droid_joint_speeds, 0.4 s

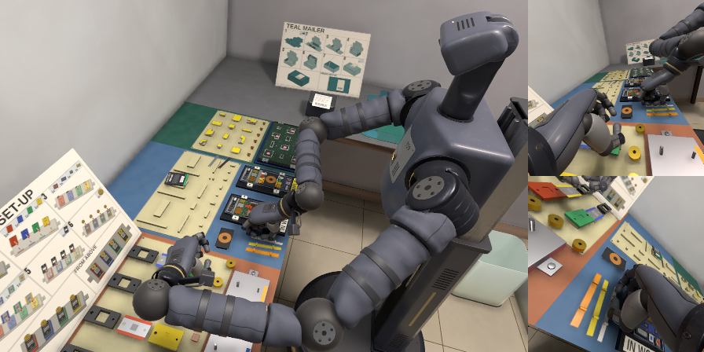R joints 62 -4 -93 96 23 -98 95, 433 143 -7, 4 -1 -100, 100 3 4, 3, tips 17 34 107, 18 61 109, 7 43 71, -10 40 62, -22 40 56. L joints 42 42 -20 59 112 -100 -55, 521 307 72, -34 -53 -78, -43 82 -38, 6, tips 17 -32 106, 18 -62 108, 7 -44 75, -10 -40 66, -21 -39 59. Torso joints 641. Base. Camera 330 800 790, 13 -75 -65, -96 -25 10

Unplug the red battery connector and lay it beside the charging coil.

[0.02, 0.00, 0.02, 0.03, 0.02, -0.03, -0.01, 0.97, 0.000, 0.000, 0.000, 0.000, 0.000, 0.000, 0.000, -0.001, 0.002, 0.000, 0.000, 0.008, 0.001, 0.000, 0.006, 0.00, 0.00, 0.00, 0.00, 0.00, 0.00, 0.00, 0.94, 0.000, 0.000, 0.000, 0.000, 0.000, 0.000, 0.000, 0.000, 0.000, 0.000, 0.000, 0.000, 0.000, 0.000, 0.000, 0.000, 0.000, 0.000, 0.000]
